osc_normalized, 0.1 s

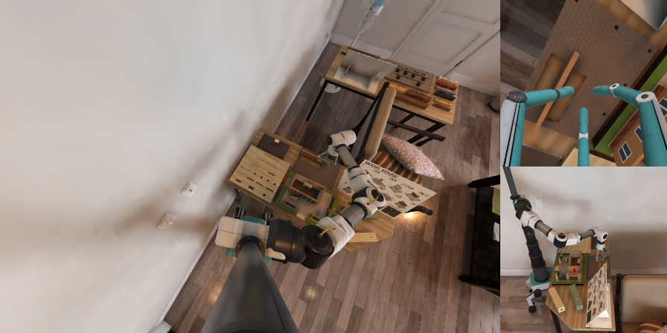R 594 -421 101, -7 3 -100, -95 31 8, 34, tips 0 -23 199, 20 11 199, -20 11 199. Base. Camera 32 0 1212, 35 8 -93, 20 -98 -1

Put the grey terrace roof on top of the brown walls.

[0.039, -0.002, -0.049, 0.000, 0.000, 0.000, 0.61, 0.000, 0.000, 0.000, 0.000, 0.000, 0.000, 0.000, 0.000, 0.000, 0.000, 0.000, 0.000]
